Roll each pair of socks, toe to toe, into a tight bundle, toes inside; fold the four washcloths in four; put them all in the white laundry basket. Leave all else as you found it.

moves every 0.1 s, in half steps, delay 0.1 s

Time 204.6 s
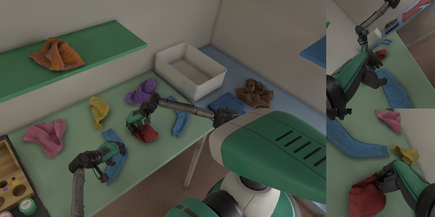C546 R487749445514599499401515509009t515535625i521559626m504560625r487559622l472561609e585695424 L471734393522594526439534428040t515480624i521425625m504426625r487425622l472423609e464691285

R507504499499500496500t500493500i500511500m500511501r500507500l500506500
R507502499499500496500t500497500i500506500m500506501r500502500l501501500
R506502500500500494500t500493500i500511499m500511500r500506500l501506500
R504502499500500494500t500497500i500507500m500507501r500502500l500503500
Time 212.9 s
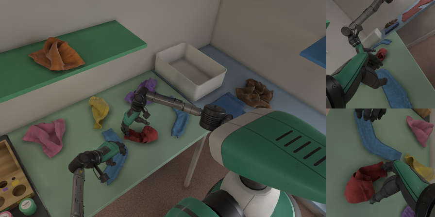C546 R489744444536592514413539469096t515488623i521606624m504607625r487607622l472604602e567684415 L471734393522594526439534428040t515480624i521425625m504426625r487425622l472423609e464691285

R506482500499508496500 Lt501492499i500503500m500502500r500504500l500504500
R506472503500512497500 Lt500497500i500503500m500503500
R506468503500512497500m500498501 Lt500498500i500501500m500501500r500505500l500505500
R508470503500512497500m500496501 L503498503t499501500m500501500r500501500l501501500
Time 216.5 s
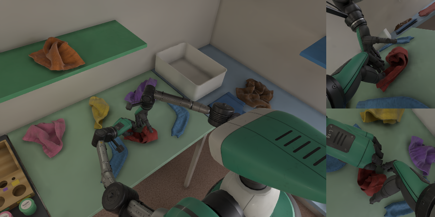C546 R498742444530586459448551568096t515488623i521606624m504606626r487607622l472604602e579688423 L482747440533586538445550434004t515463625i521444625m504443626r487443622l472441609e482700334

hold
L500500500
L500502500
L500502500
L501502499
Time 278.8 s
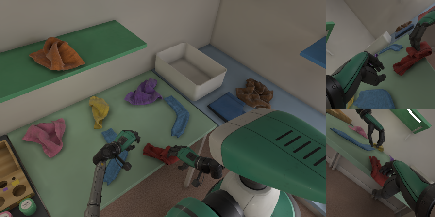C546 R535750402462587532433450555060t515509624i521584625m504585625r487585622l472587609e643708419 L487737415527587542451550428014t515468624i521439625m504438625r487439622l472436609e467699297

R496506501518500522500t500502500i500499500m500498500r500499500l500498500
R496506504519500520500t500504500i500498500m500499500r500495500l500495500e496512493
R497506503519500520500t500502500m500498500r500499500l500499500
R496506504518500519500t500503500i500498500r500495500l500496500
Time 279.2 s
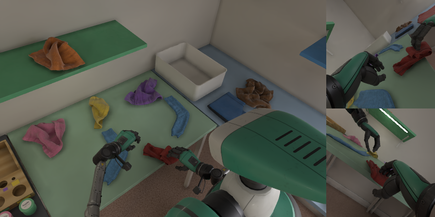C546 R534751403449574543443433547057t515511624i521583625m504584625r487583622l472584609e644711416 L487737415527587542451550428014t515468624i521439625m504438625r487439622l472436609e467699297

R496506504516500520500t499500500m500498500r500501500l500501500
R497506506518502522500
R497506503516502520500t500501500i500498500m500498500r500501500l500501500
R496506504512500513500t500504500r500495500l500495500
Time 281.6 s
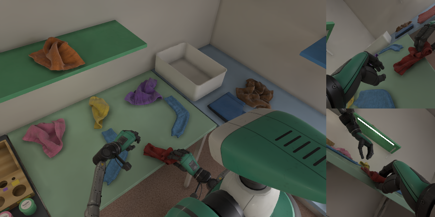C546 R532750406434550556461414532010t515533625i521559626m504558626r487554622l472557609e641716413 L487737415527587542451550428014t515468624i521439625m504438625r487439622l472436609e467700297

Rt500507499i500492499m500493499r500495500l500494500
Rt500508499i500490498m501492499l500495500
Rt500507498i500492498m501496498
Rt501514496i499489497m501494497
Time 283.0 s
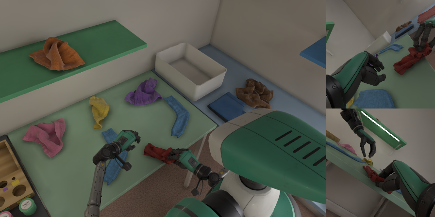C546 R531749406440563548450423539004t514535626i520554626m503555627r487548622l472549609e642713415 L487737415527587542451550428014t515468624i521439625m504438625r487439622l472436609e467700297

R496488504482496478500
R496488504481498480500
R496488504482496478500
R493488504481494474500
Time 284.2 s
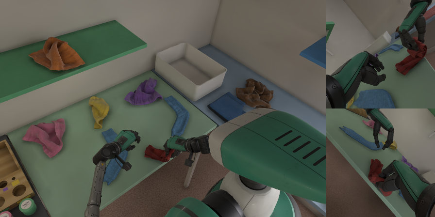C546 R528744409486599509414484548004t514534626i520553626m503554627r487548622l472549609e635698428 L487737415527587542451550428014t515468624i521439625m504438625r487439622l472436609e467700297

R488494505483490470500
R487496507484490468500
R487498507486490467500
R486498505486490467500e442484511
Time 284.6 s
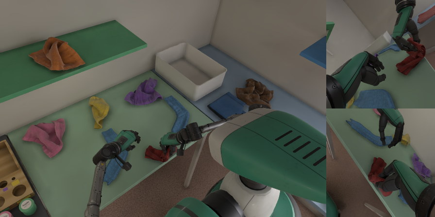C546 R526743410510599497410510542004t514534626i520553626m503554627r487547622l472549609e625695431 L487737415527587542451550428014t515468624i521439625m504438625r487439622l472436609e467700297

R484496507484490468500
R484498507485488470500
R487500507487488468500
R487500507488492470500
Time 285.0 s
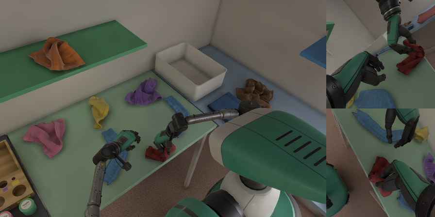C546 R524743411533594488412535532004t514534626i520552626m503554627r487547622l472549609e613692433 L487737415527587542451550428014t515468624i521439625m504438625r487439622l472436609e467699297

R487502504491494473500
R487504504492492474500
R489502502491492476500
R493500501495496486500
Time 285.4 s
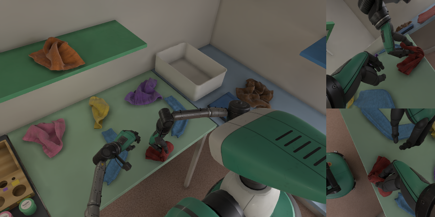C546 R522743412553583484420555524004t514534626i520552626m503554627r487547622l472549609e600691431 L487737415527587542451550428014t515468624i521439625m504438625r487439622l472436609e467699297

hold
R500500500500500500500
hold
hold
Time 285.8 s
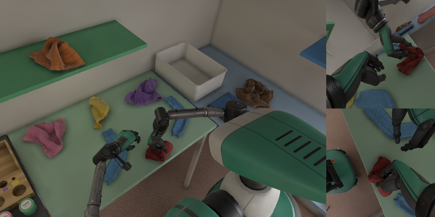C546 R521743412557581483422559522004t514534626i520552626m503554627r487547622l472549609e596691430 L487737415527587542451550428014t515468624i521439625m504438625r487439622l472436609e467699297

hold
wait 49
R499498501505502512500t502520493i500490496m501494497
R499498501509502524500t501514496i500495498m501497498r500503500l500503500
R500498503510502531500t501504498i500504500m501503499r500509500l500508500
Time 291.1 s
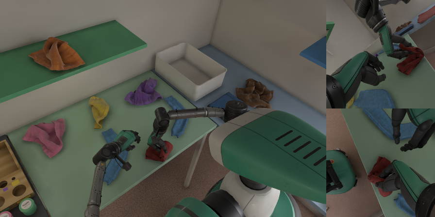C546 R521743412554583484421556523004t514534626i521552626m503554627r487547622l472549609e598691431 L487737415527587542451550428014t515468624i521439625m504438625r487439622l472436609e467699297

R499500501510502531500t501506499i500503500m501501499r500507500
R497500503510502531500t501501498i500508499m500506498r501507500l500509500
R496500501510500531500t501506498i501508499m500501499r500502500l500503500
R496500501512500533500t501500498i500511496m500506499r500507500l500507500
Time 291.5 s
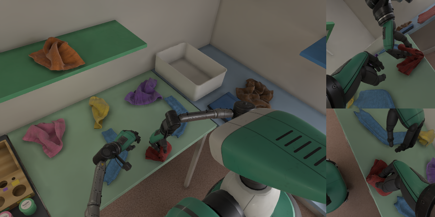C546 R519743412533594490410534528007t514534626i521555627m504557626r487555622l472558609e608693432 L487737415527587542451550428014t515468624i521439625m504438625r487439622l472436609e467699297

R496500501510500534500t501501499m500502500r500503500l501503500e550504500
R497500500509500533500t500493499i500512498m500507500r500508500l500507500
R499502501510502531500t500493499i500503501m500504500l500505500
R499502501510502531500t500491500i500502502m500506500r500508500l500507500
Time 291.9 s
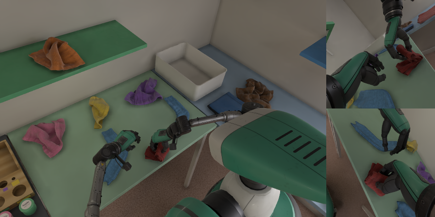C546 R517743413509600498405509529016t515534624i521567623m504562625r488561622l472563609e618694432 L487737415527587542451550428014t515468624i521439625m504438625r487439622l472436609e467699297

R500498500510500534500t500493501i500500502m500505500r500507500l500506500
R501496499510500534500t500495501i500502501m500505500l500506500
R503498500510500531500t500496501i500502500m500504500r500504500l500504500
R501498501510500531500t500496500i500503500m500504500r500504500l500504500
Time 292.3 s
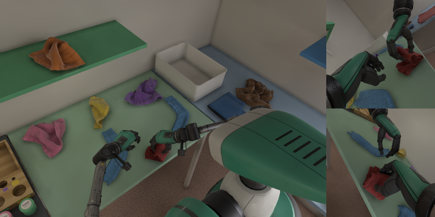C546 R516743413484599505406483529030t515524624i521570625m504569625r487570622l472572609e629697430 L487737415527587542451550428014t515468624i521439625m504438625r487439622l472436609e467699297

R501498501510500534500t500497500
R504498499510502534500
R509498497512502533500
R509498497512500533500
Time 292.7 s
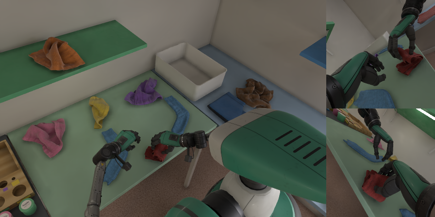C546 R516742413461591512413459527037t515521624i521573625m504573625r487574622l472575609e638701426 L487737415527587542451550428014t515468624i521439625m504438625r487439622l472436609e467699297

R509498497510500534500e538524467
R510500499510502534500t500499500
R508500500509502530500
R506500500506500519500t500499501
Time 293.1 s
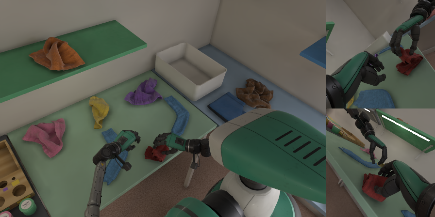C546 R517741413440578519426437523037t515521624i521573625m504573625r487574622l472575609e646706418 L487737415527587542451550428014t515468624i521439625m504438625r487439622l472436609e467700297

hold
hold
hold
hold
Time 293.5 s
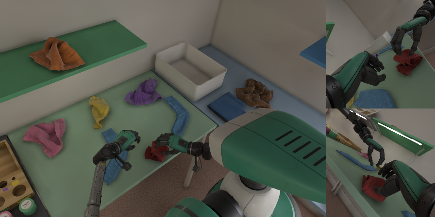C546 R518741413434572520431431521038t515520625i521573625m504573625r487574622l472575609e649709415 L487737415527587542451550428014t515468624i521439625m504438625r487439622l472436609e467699297

hold
hold
hold
R497502500499500499500t499499499i500501500l500501500 L493498496499502499500
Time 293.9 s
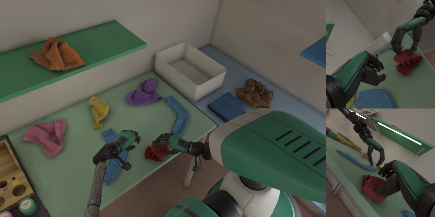C546 R518741413434572520431431521038t515520625i521573625m504573625r487574622l472575609e649709415 L487737415527587542451550428014t515468624i521439625m504438625r487439622l472436609e467699297

Rt499498499m500501500r500501500 L488494492500504497500
R497504500499500496500i500501500 L483492491501504499500
R494504503499500496500t500496500i500503500m500503500r500503500l500503500 L482494492500506500500
R487500512499500493500t500496500 L476494495500506500500
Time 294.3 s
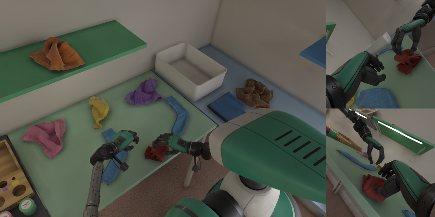C546 R517742413435573520430432522039t515520624i521574625m504574625r487575622l472576609e648709415 L485736413529586541450550429014t515468624i521439625m504438625r487439622l472436609e467699296

R481498523497500491500t500495500i500503500m500503500r500503500l500503500 L469492499500506500500
R478498529497500491500t500494500i500502500m500502500r500502500l500503500 L466492502500506500500
R478498529497500491500t500494500i500503500m500503500r500503500 L466492502500506500500
R478498529497500491500t500493500i500503500m500503500r500503500l501503500 L466492499500506500500
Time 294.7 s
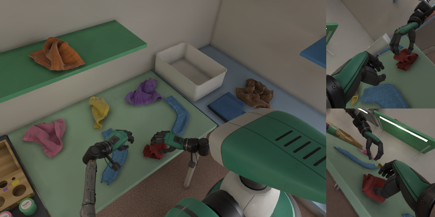C546 R514742417439577519426436523046t515516624i521577625m504577625r487578622l472580609e644707419 L479734413531586540447550432014t515468624i521439625m504438625r487439622l472436609e467699298

R478498529497500491500i500503500m500503500r500503500l501503500 L466492499500506500500
R476498527497500491500t499493500i500504500m500503500r500504500l500504500 L473496503500506500500
R478498526497500491500m500503500 L481498506
R479500528497500491500t499493500i500504500m500504500r500504500l500503500 L486498508500502500500
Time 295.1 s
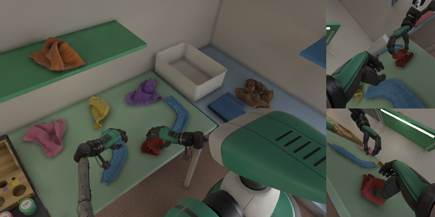C546 R509742423444581517422442524055t515510624i521581625m504581625r487582622l473584610e638705423 L472733412533586538444551434014t515468624i521439625m504438625r487439622l472436609e467698302

R479500525497500491500 L486500508499502501500
R478498523497500491500t500493500i500504500m500504500r500504500l500503500 L484500507499504501500
R479498525497500491500l500503500 L484500507
R485494516499500493500t500495500i500504500m500504500r500504500l500503499
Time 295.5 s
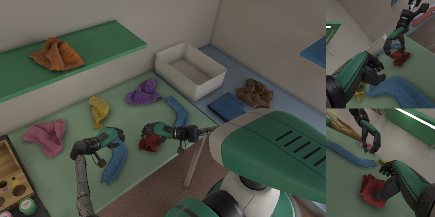C546 R505741428450585515419448525065t515505624i521585625m504585625r487586622l472588609e632701427 L469733414534587537443550435014t515468624i521439625m504438625r487439622l472436609e467697306

R494488505t499496500i500503500m500503500r500503500l500503499e490482512 L497500503
R499486501499500499500t499497500i500503500m500503500r500503500e495482510
R499484501499500499500t499497500i500503500m500503500r500503500l500505498e496486507
R497484500500500497500e494488505
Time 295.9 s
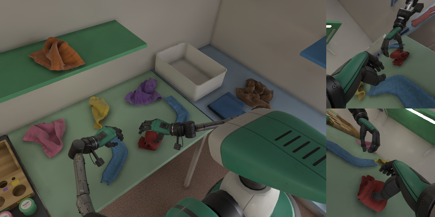C546 R503740430453587515417451526074t515499624i521589625m504589625r487590622l472591609e629697430 L468733415534587537442550435014t515468624i521439625m504438625r487439622l472436609e468697308

R497486500499500496500t500501500i500503500m500503500r500503500l500503499e496490507
R497484500499498496500e496486507
R499484499499498496500t501501500i500503500m500503500r500503500l499504498
R499482499499500496500
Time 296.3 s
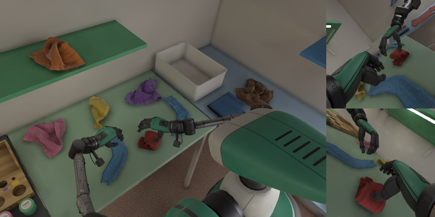C546 R502737430456589514415454526078t515499624i521593625m504592625r487593622l473593608e628695431 L468733415534587537442550435014t515468624i521439625m504438625r487439622l472436609e468697308

R499484499497500494500t500499500i500502500m500503500r500502500l500502499
R497482500497500494500t500498500i500502500r500502500l500504498
R497484500497500494500
R500490500499500496500
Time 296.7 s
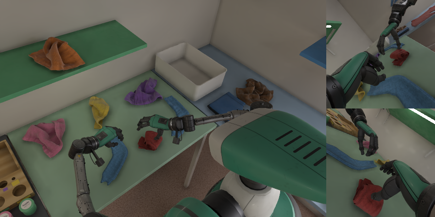C546 R502733430459590512414457527082t515498624i521595625m504595625r487596622l473593608e626692433 L468733415534587537442550435014t515468624i521439625m504438625r487438622l472436609e468697308

hold
hold
hold
hold
R506504497499502496500t500497500i500503500m500503500r500503500l499506498
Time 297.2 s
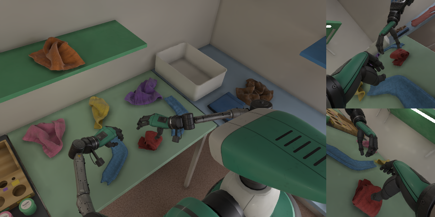C546 R502732430461591512413459527083t515497624i521596625m504596625r487596622l473594607e626690433 L468733415534587537442550435014t515468624i521439625m504438625r487439622l472436609e468697308

R513508493499502493500t500498500i500502500m500502500r500502500l499505498
R516510493497502491500t500495500i500505500m500505500r500505500l499507497
R516510493497504491500t500499500i500502500m500502500r500502499l500502499
R516510493496504490500t500495499i500504499m500506500r500506499l500504498
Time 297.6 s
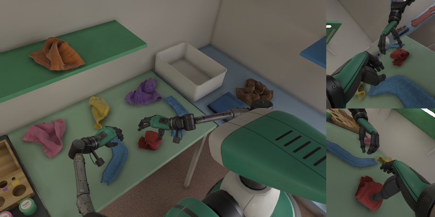C546 R505734429466593511411464529092t515493624i522601625m504600625r487600622l472600605e626690433 L468733415534587537442550435014t515468624i521439625m504438625r487439622l472436609e468697308

R516510493496502490500t500498500i499501500m501503500r500502500l500502499
R510514496497500491500t500496499i500503499m501504500r501504500l500503498
R504518499499500493500t500500501i500501500m501500500r501500500l500501500
R500520500497500494500t500499500i500501500m500502500r500502500l500502499
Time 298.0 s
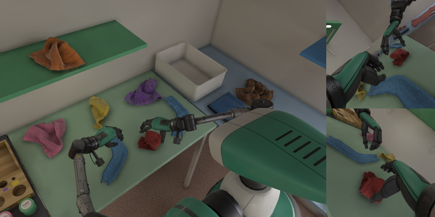C546 R507737428472596510410470531096t515490623i521603625m504604625r487604622l473601604e627689433 L468733415534587537442550435014t515468624i521439625m504438625r487439622l472436609e468697308

R499520499497500494500i500503499
R499520499499500496500
R500520500499500496500
R500518500499500496500
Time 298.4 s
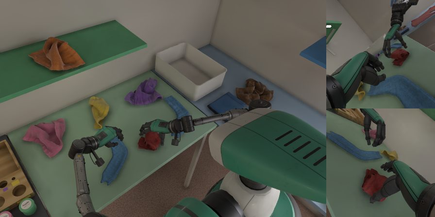C546 R507742428476597508409474531096t515489623i521605625m504605625r487606622l472604603e625690433 L468733415534587537442550435014t515468624i521439625m504438625r487439622l472436609e468697308

R500516500
R500516500500500497500
R500516500
R500508500499500499500
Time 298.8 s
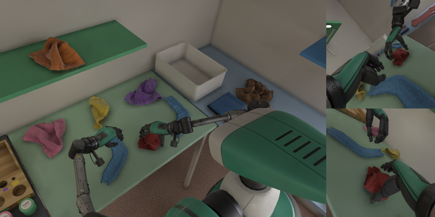C546 R507745428478597508408477531096t515489623i521605625m504605625r487606622l472604603e624692433 L468733415534587537442550435014t515468624i521439625m504438625r487439622l472436609e468697308

hold
R500498500
Rt500502501i500498501m500497500r500497500l500498501e498494504
hold
